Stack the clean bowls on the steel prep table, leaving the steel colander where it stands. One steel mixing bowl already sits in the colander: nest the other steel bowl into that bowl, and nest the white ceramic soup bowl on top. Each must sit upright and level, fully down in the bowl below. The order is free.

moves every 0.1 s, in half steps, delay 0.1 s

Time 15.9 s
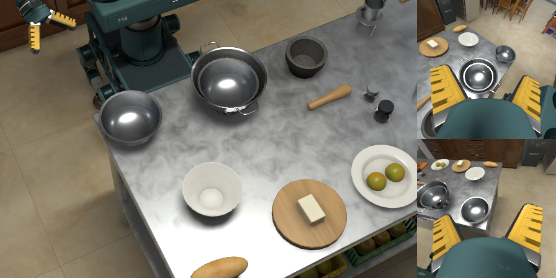C559 R407841529560551439431495428087e382772631 L542827576457550425413499549087e526772682

hold
R502508499502502499500
R507518498505504497490
R514540495512508495500
R518562495519512493489
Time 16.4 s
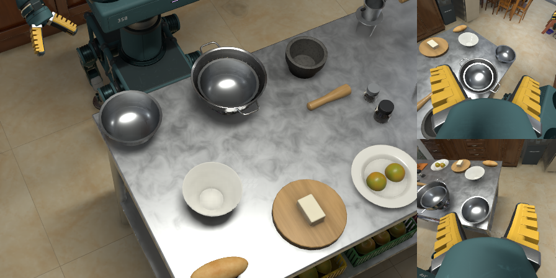C559 R408843528560552439429498429078e382772629 L542827576457550425413499549087e526772682

R520582495523514490500
R520594495526518488488
R519598497526518486500
R518600496526518486488
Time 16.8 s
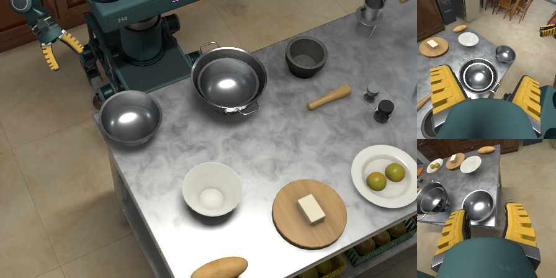C559 R413861527557558442422516439058e383773617 L542827576457550425413499549087e526772682

R516602496528520487500
R516598494528520487500
R519592493526518488500
R519584491523514490500
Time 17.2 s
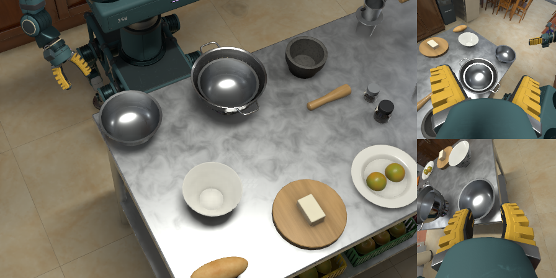C559 R416883526556563447418535456048e386778598 L542827576457550425413499549087e526772682

R517570490519512491500
R515556490517512492500
R512536493512508495500
R510524494507506498500
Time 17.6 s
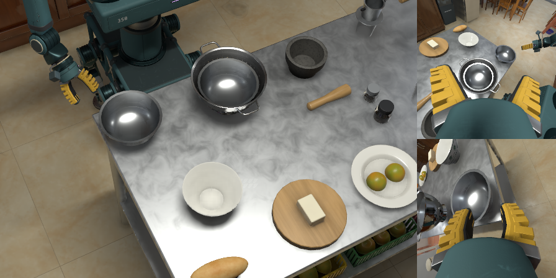C559 R420897524556567451417546469048e389786582 L542827576457550425413499549087e526772682

R505512495
R502504499
hold
hold
R501502498
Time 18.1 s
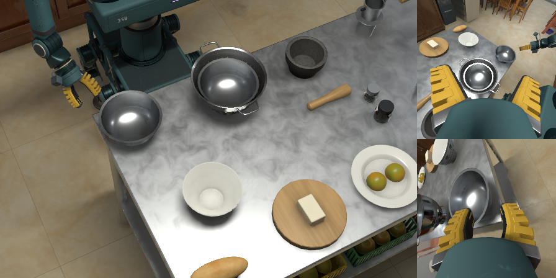C559 R421899523555568451417547471048e390788579 L542827576457550425413499549087e526772682

R506508493
R515514490
R526526480
R532536473
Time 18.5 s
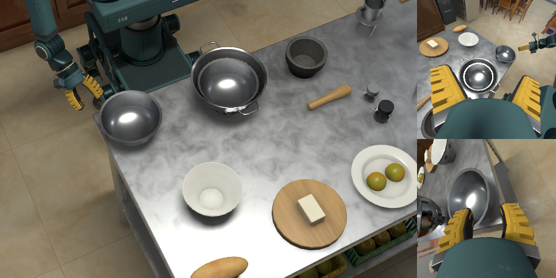C559 R423902522555568451417547471048e391789577 L542827576457550425413499549087e526772682

R535540470
R533538472
R527530478
R522524481500500500460
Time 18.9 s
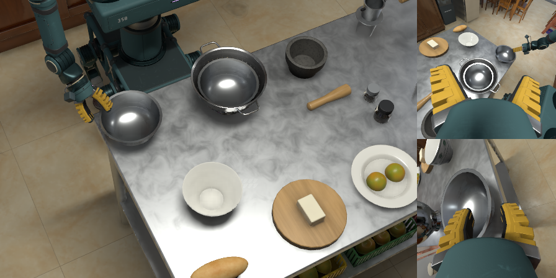C559 R430910516555568451417547471048e396796568 L542827576457550425413499549087e526772682

R516516488500500500460
R510512492500500500460
hold
hold
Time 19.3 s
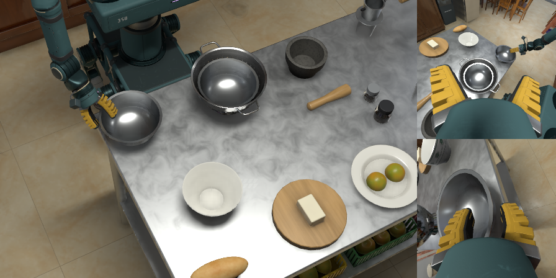C559 R433913513555568451417547471040e399800564 L542827576457550425413499549087e526772682

R498500499500500500471
hold
R500500500
hold
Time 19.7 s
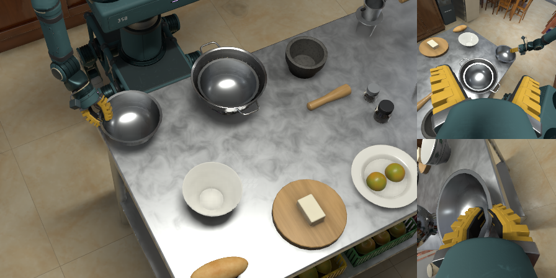C559 R433913513555568451417547471005e399800563 L542827576457550425413499549087e526772682

hold
hold
R500488500
R502472501
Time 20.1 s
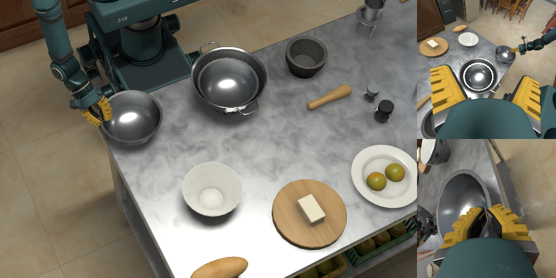C559 R433913513555568451417547471002e399800563 L542827576457550425413499549087e526772682

R508452500500498500500
R514434502501494498500
R530420504501488498500
R548412507501484498500
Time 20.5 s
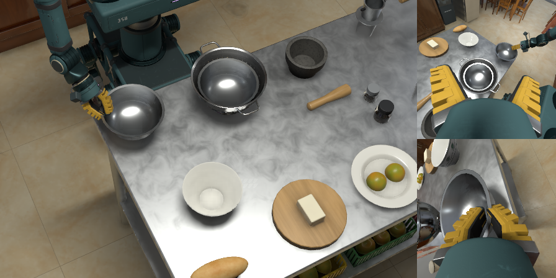C559 R435902513557568453418547469002e397794570 L542827576457550425413499549087e526772682

R566416510500480500500
R579426515500478500500
R592442519501478498500
R598452522501480498500
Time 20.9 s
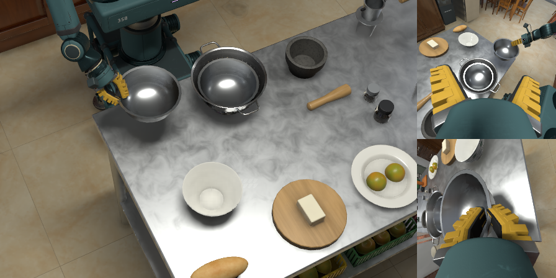C559 R450885516563568462423547457002e397785580 L542827576457550425413499549087e526772682

R601464523501480498500
R601472525501480498500
R603480526501478498500
R607484527501478498500
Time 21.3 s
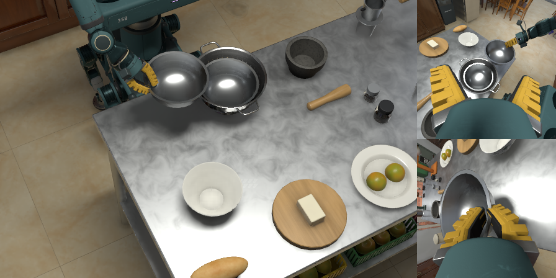C559 R472878521568568473431547446002e404783581 L542827576457550425413499549087e526772682

R609490527501480498500
R605494526500480500500
R601498525500480500500
R591502525501484498500
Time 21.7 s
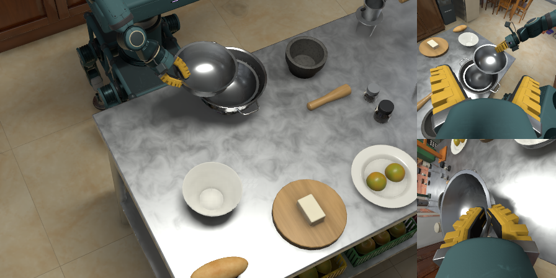C559 R495876527571568484440547435002e415784578 L542827576457550425413499549087e526772682

R575504520501488498500
R560504516501490498500
R542502513
R528500510501496498500
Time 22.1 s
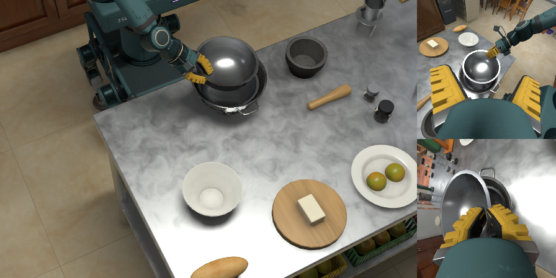C559 R511877531573568490446548430002e426787576 L542827576457550425413499549087e526772682

R513500506
R504500501
hold
hold
R498506499498500501500
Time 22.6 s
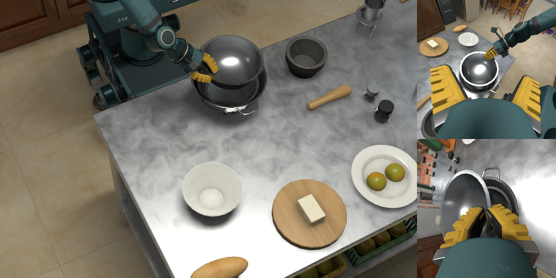C559 R513878532573568491447548430002e428788575 L542827576457550425413499549087e526772682

R496516501496500505500
R494526500493502511500
R493530502488502513500
R495534503487502517500
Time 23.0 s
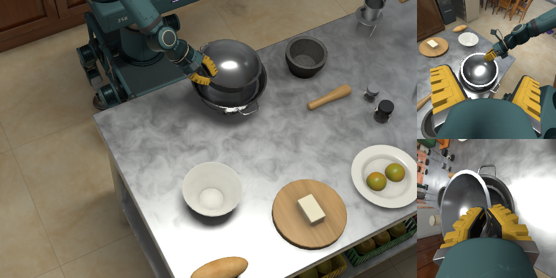C559 R512882532569571487444541428002e429789575 L542827576457550425413499549087e526772682

R496532501488502515500
R499528502488502513500
R498524501491502512500
R501520504
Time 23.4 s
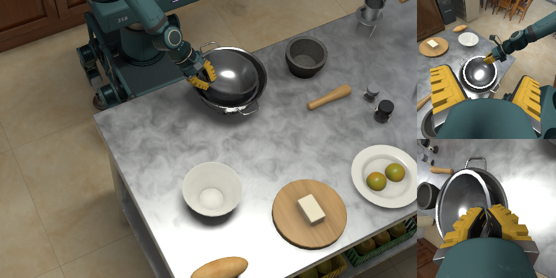C559 R512888532561577479439528426002e432790574 L542827576457550425413499549087e526772682

R501516502496500505510
hold
R500498500500500500532
R498494499
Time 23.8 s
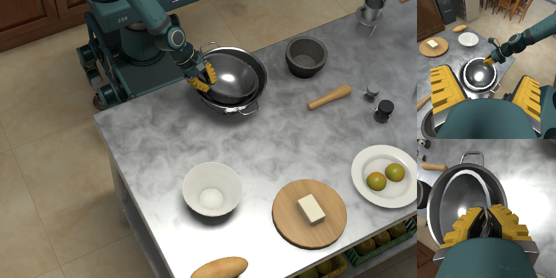C559 R512891533558578477438524425014e434791574 L542827576457550425413499549087e526772682

hold
R502498501
hold
hold
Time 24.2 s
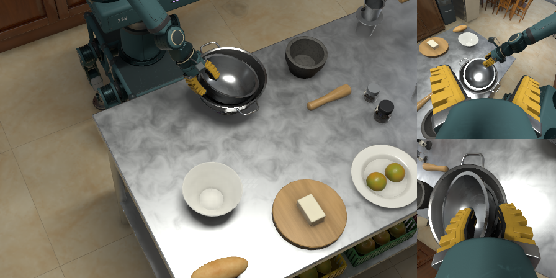C559 R512890533558578478438524425040e434791574 L542827576457550425413499549087e526772682

hold
R500486500
R500470500502500499500
R501452502508498494500
R505446505513500489500
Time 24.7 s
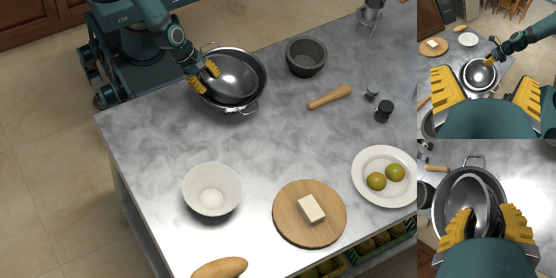C559 R512887533558578478438525425040e436788578 L542828576457550425413499549087e526772682

R514452510516500488500
R524466517516500486500
R524490519513500489500
R517510513510500492500
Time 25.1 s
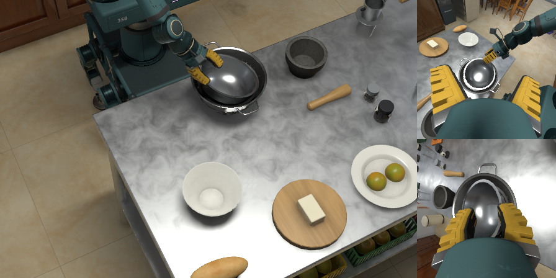C559 R515877535565574487441539429040e436784584 L542827576457550425413499549087e526772682

R509526506
R504534501
R500536500
R498538499
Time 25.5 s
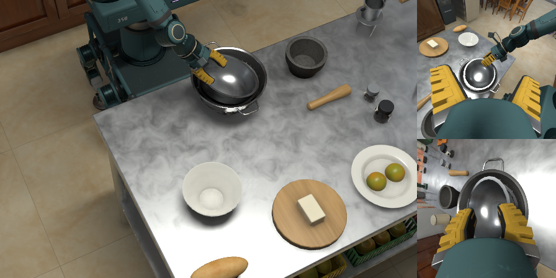C559 R517882537568573490443544431040e437787580 L542827576457550425413499549087e526772682

R500540500
R502540501
R501534502
R502522501
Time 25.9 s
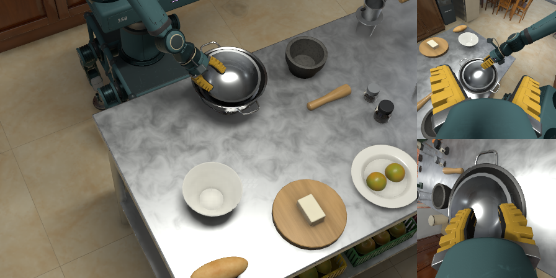C559 R517890537568573490443543431040e436792573 L542827576457550425413499549087e526772682

R501512502
R502510501
hold
R502508501502500499500
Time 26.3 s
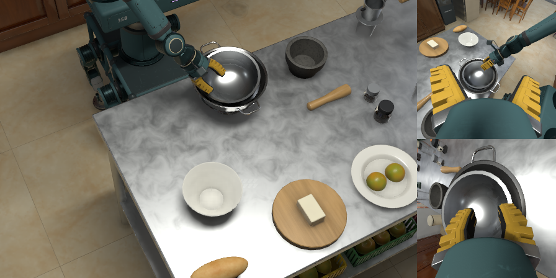C559 R517892537568573489443543430040e436794572 L542827576457550425413499549087e526772682

hold
hold
R502492501
R503472503
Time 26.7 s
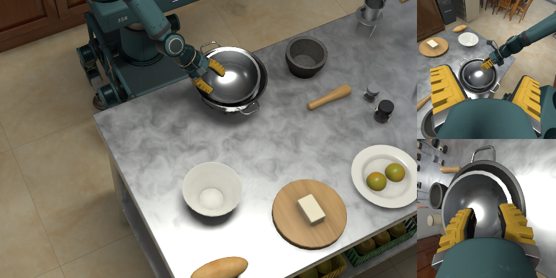C559 R517892537568573489443543430040e436794571 L542827576457550425413499549087e526772682

R511450511
R518440524503500497500
R533450540508500492500
R542470551516500488500
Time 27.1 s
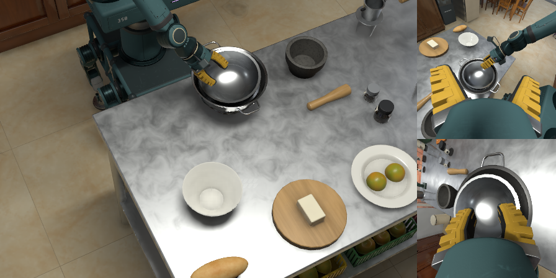C559 R519883539569572491443545431040e436788578 L542827576457550425413499549087e526772682

R550484559519500484500
R550492561519500484500
R549496563519500484500
R552498562521500485500
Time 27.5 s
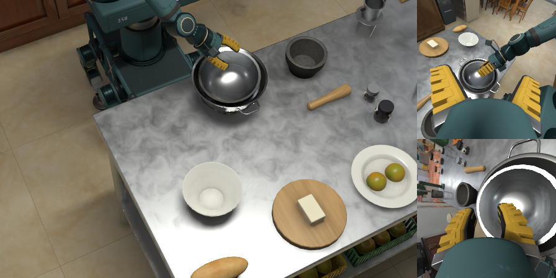C559 R529879552576565499449558437040e437788578 L542827576457550425413499549087e526772682

R552500562519500484500e528514495
R548504559519500484500
R539506548514500485500
R527512530511500491500
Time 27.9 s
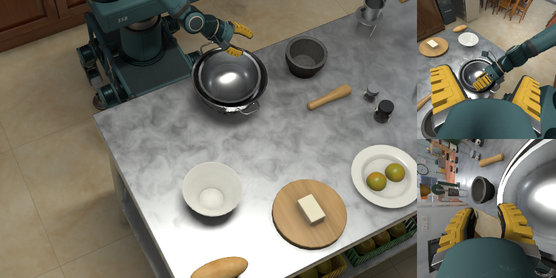C559 R540879565582556508456572447040e442791577 L542827576457550425413499549087e526772682

R524518511
R526524495
R527530485501500498500
R526530480
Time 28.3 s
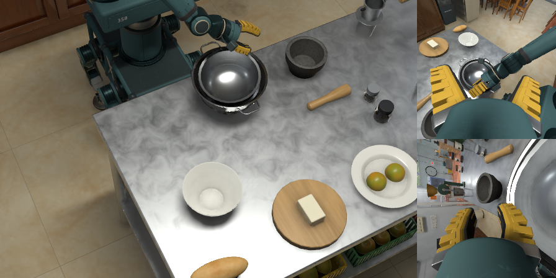C559 R546882568585552510459576450040e448795575 L542827576457550425413499549087e526772682

R522528479
R520526481
R516520486
R511512491
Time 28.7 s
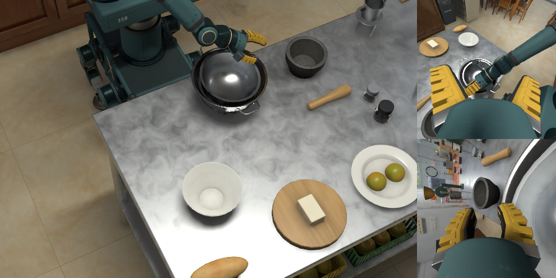C559 R551889564585552511459577451040e453802572 L542827576457550425413499549087e526772682

R504506495
hold
hold
R500488500
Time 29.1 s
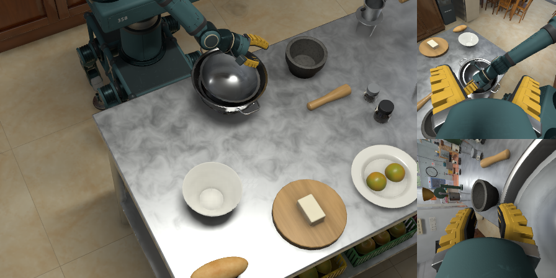C559 R553890563585551510460577451039e454804571 L542827576457550425413499549087e526772682

R496472499
R479460494499498502500
R461458491498496501500
R443468487495494503500
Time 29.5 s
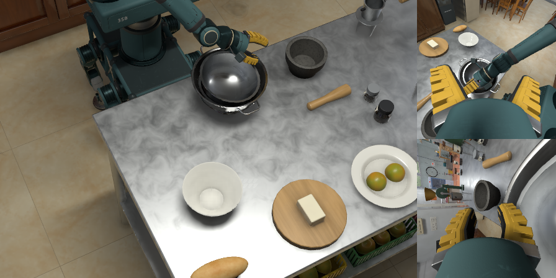C559 R551885562585552511459577450040e451801572 L542827576457550425413499549087e526772682

R433484486492488506500
R429492485488484507500
R429496485488484507500
R428500484487484509500
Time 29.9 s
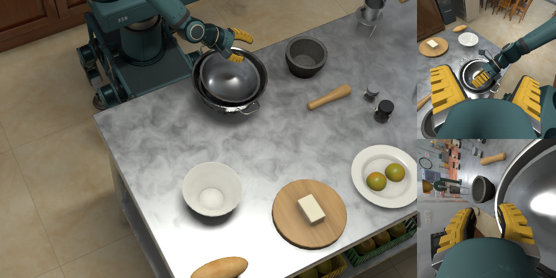C559 R537880559582555514461572443040e440794573 L542827576457550425413499549087e526772682

R428502484487484509500
R429504485487484509500
R433506486490484508500
R449508488492488506500
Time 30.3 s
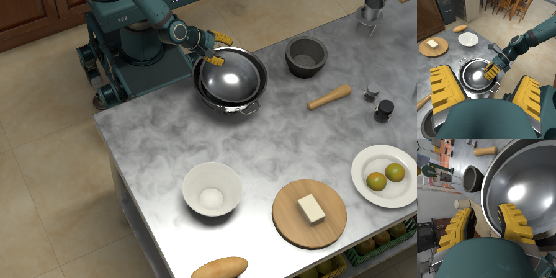C559 R522881556577562517464564432040e432789575 L542827576457550425413499549087e526772682

R465512491493492504500
R484522498
R496532501499498502500
R500536500e516518486
